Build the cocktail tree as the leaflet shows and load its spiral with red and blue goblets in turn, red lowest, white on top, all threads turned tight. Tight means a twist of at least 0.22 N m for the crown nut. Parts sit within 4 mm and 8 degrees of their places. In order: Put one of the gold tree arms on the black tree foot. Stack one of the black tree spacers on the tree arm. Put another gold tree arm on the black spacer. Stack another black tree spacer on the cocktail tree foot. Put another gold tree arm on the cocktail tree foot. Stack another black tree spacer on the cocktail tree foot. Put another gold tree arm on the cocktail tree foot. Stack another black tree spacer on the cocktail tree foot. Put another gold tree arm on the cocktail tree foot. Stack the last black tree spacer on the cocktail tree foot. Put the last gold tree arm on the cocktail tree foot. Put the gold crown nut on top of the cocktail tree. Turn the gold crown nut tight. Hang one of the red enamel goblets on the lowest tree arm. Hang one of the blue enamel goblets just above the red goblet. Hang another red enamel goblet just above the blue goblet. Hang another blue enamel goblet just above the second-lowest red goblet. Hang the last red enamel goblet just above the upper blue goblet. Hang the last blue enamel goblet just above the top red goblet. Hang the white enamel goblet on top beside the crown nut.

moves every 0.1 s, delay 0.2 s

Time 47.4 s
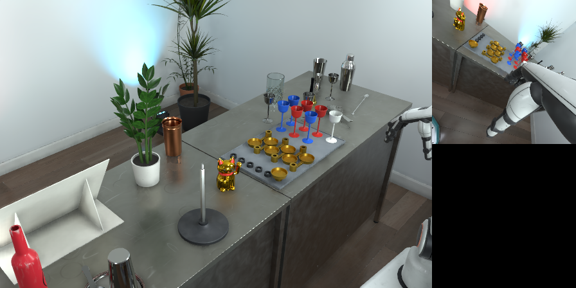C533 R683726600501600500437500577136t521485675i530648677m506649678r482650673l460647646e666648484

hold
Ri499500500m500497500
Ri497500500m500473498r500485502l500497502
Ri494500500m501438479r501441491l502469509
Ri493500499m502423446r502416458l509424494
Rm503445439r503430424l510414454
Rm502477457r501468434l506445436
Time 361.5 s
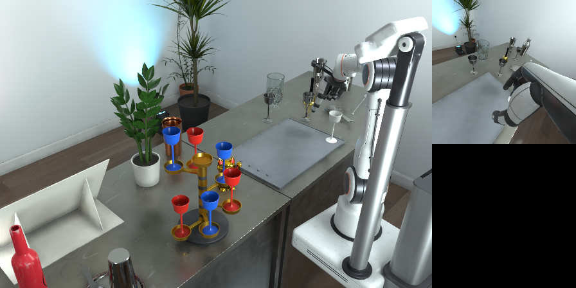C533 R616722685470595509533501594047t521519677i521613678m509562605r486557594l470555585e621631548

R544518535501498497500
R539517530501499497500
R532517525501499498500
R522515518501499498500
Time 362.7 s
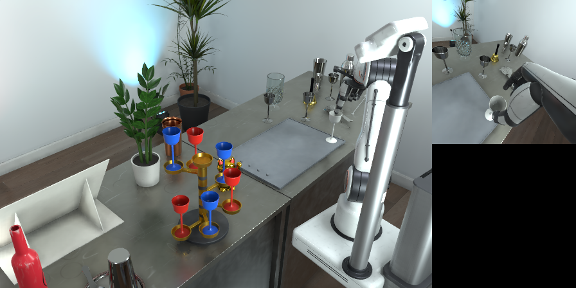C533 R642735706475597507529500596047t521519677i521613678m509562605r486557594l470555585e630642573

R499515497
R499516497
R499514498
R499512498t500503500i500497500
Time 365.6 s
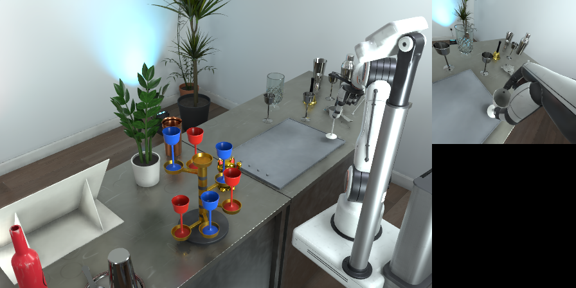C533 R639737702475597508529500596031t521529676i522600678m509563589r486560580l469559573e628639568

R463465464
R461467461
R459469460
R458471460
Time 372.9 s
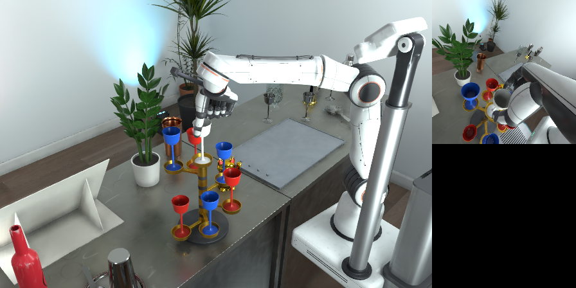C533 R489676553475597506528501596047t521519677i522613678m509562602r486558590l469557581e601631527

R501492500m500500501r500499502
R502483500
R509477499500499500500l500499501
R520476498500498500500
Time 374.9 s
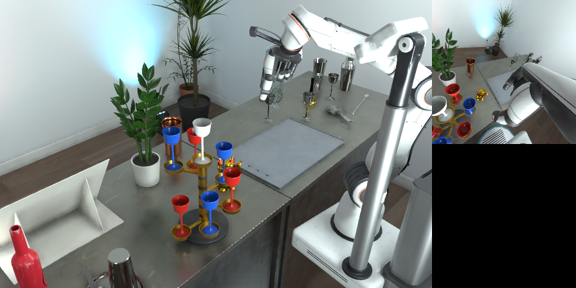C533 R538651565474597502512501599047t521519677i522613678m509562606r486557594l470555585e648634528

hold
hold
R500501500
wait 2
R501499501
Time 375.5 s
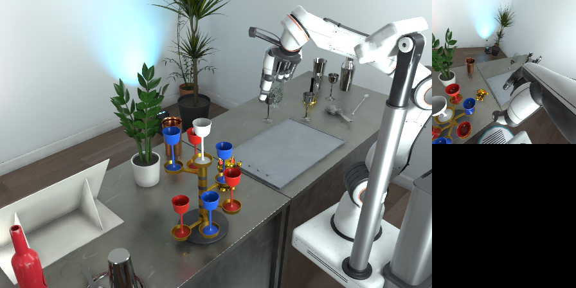C533 R537651565475597503512501599047t521519677i522613678m509562606r486557594l470555585e648634528

hold
hold
hold
hold
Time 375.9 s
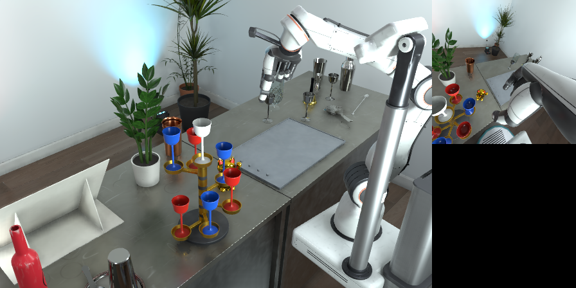C533 R537651565475597503512501599047t521519677i522613678m509562606r486557594l470555585e648634528

hold
hold
hold
hold
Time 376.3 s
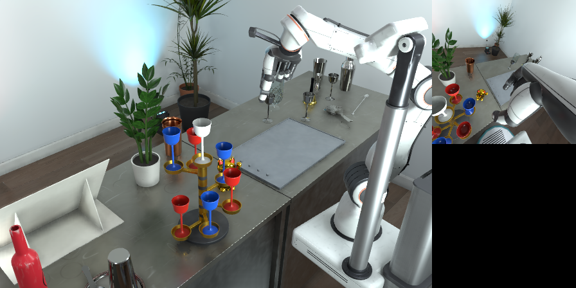C533 R537651565475597503512501599047t521519677i522613678m509562606r486557594l470555585e648634528

done
